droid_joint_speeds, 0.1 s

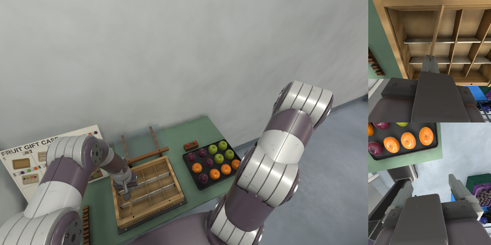R joints 60 22 26 104 0 27 -60, 239 -500 208, 0 0 -100, 0 -100 0, 94. L joints -18 36 42 86 0 17 7, 409 74 88, 0 0 -100, -20 -98 0, 2. Torso joints 809. Base. Camera 16 -35 886, 63 -28 -72, -40 -92 0

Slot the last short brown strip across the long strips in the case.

[0.00, 0.00, 0.00, 0.00, 0.00, 0.00, 0.00, 0.00, -0.01, 0.12, 0.00, -0.09, -0.01, -0.02, 0.53, 1.00, 0.000, 0.000, 0.000, 0.00]
